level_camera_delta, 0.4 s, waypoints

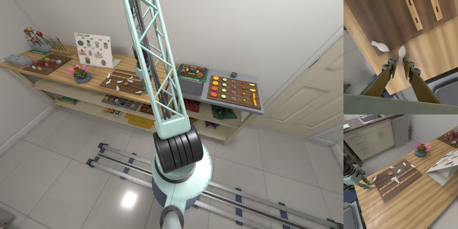R -209 719 786, 0 100 0, 78 0 62, 26. Base. Camera 745, 0 81 58, 100 0 0

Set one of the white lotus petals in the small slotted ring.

R500501500500500501474 B500500500
